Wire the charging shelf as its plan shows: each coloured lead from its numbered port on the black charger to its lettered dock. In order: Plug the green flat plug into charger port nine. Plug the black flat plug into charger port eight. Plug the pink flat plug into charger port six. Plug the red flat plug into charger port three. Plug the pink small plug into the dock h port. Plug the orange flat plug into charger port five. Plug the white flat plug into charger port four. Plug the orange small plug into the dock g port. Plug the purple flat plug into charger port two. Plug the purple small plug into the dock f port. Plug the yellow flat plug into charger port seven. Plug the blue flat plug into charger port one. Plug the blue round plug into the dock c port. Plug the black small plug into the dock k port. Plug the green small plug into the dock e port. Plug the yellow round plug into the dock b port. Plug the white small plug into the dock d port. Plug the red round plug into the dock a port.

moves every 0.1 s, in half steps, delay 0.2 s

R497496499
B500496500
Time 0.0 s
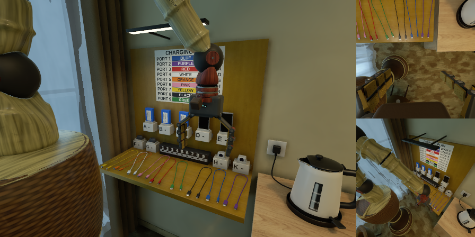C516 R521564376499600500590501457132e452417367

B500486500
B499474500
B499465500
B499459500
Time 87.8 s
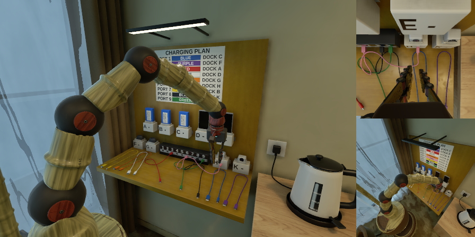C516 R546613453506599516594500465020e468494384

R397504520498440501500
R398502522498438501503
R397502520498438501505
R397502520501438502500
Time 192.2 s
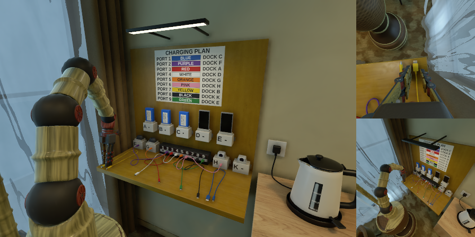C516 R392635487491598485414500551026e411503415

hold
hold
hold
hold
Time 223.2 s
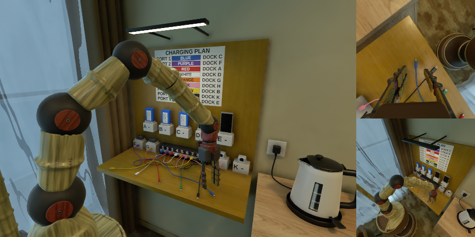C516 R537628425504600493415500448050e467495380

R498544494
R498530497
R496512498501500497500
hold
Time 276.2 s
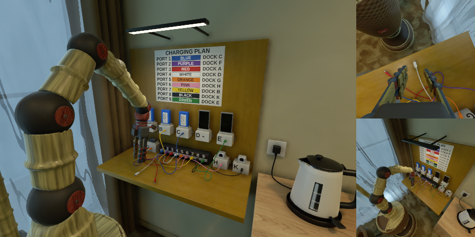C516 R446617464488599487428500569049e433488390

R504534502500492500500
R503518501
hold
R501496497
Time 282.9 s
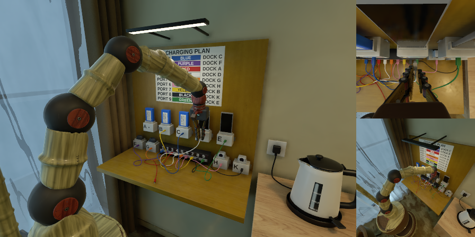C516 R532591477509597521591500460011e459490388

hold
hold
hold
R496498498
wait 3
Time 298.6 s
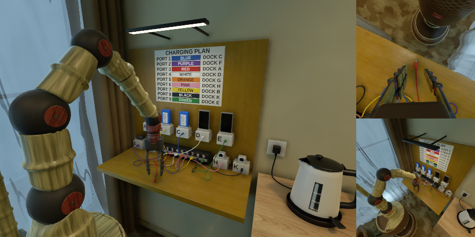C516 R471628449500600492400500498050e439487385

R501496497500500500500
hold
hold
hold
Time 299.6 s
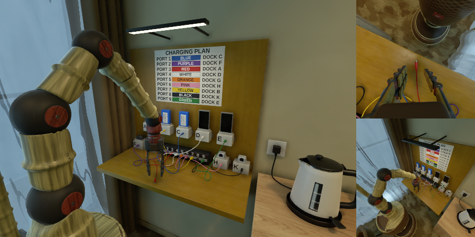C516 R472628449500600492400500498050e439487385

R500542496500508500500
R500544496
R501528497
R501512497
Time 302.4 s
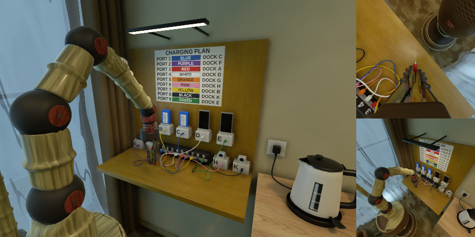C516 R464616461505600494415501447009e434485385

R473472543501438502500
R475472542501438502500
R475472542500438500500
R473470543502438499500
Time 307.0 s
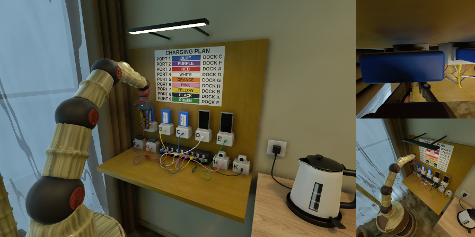C516 R448592527502600502589499455009e432503423

R499496491
hold
hold
R502496496
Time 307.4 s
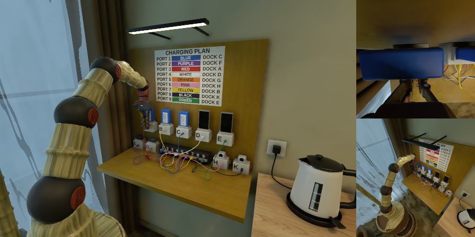C516 R448592526503600504589499455009e432502421

R504496500500500500510
R506496501500500500509
hold
hold
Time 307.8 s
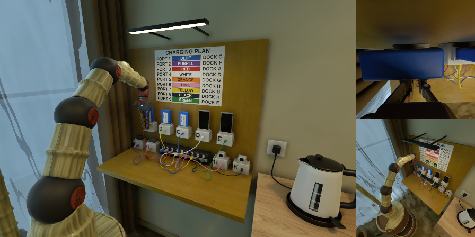C516 R448592526503600503590499455009e432502421

hold
hold
hold
R498496494
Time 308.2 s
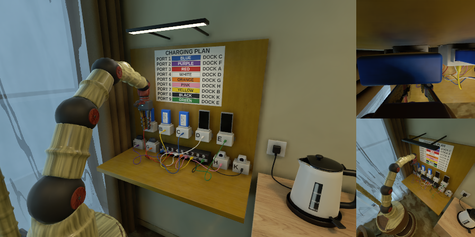C516 R449592527503600503589499455018e432503422

R497492492
R498468489
R495446484
R485442465
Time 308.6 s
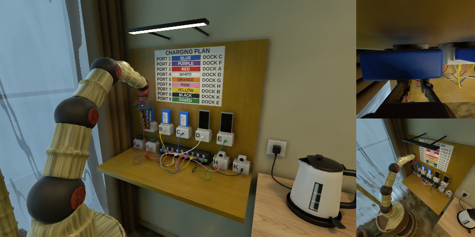C516 R448591526503600503589499455018e432502421

R475458442
R471476421
R474490407502500499504
R497502402503500498500
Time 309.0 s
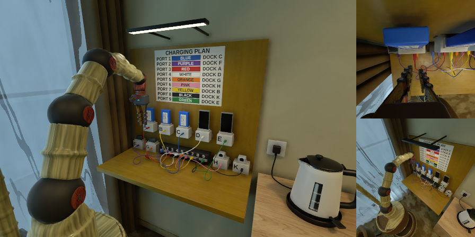C516 R444581518503600504589499455018e430495413

R522508403506500498506
R548512415508500497500
R566514425508500495500
R577514435508502495500
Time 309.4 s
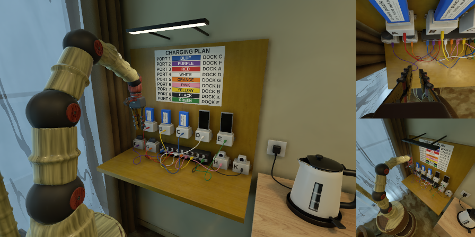C516 R447583495505599509589500455024e428483390

R583514440508502495500
R586514445510500494500
R588514449510500494500
R587514450510500494500
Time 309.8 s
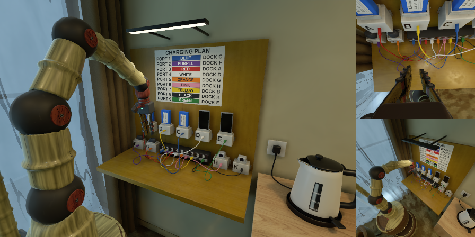C516 R462587484508598516589500455024e430480380

R582514453510500494500
R570510458508500495500
R560508464506500494500
R547506473504502495500
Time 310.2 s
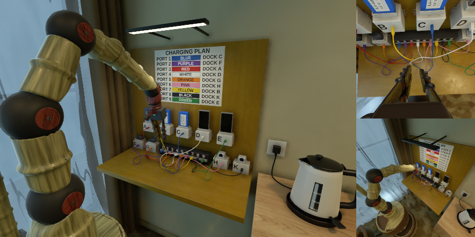C516 R481591473512596524589501455024e432479371

R532504480503502498500
R519500488503500498500
hold
hold
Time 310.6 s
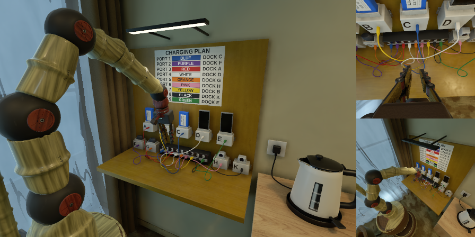C516 R489592469513595527589501455024e433479369

hold
hold
hold
R490484473503500498530
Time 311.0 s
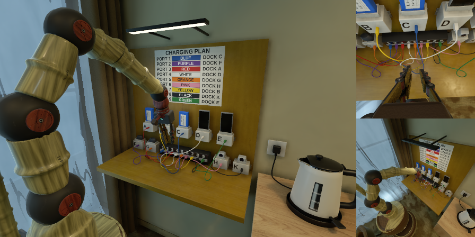C516 R489592469514595528589500455024e433479368

R477470448507500496540
R469458432508500495540
R466456432508500495540
R471464440508500497540
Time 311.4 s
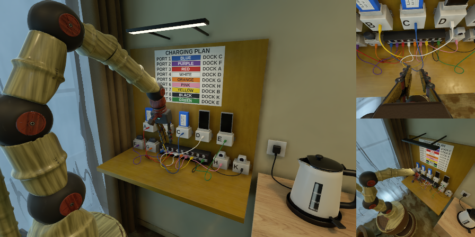C516 R486589462516594531589500455024e429477361

R477470448506500498540
R483478461503500498540
R487482473503500498540
R494490483502500499540
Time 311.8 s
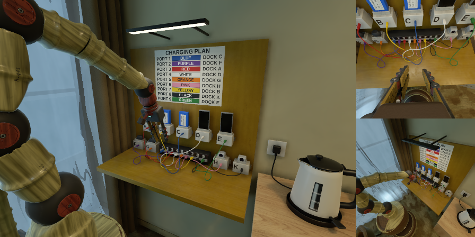C516 R479581449519591537589500455049e418476341

R499494491500500500540
R500498496498500501540
R501498497498500501540
R501496497500500500540
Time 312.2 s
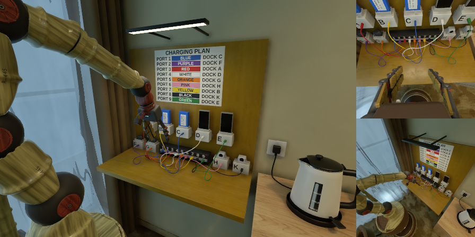C516 R478580447520591538589499455080e416476338

R501496497500500500539
hold
hold
hold
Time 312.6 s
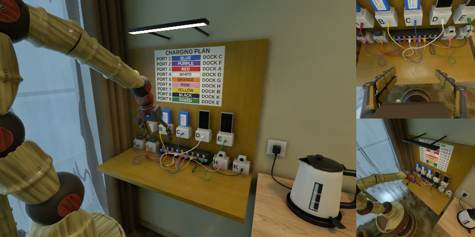C516 R478580447519591537589499455115e416476338

hold
hold
hold
hold
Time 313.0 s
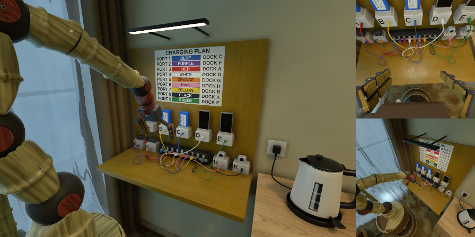C516 R478580447519591537589499455132e416476338

hold
hold
hold
hold
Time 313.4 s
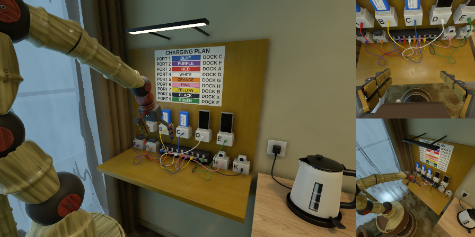C516 R478580447519591537589499455132e416476338

hold
hold
hold
hold
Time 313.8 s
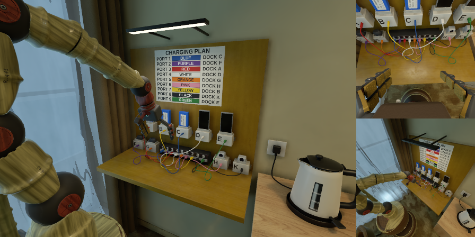C516 R478580447519591537589499455132e416476338

done
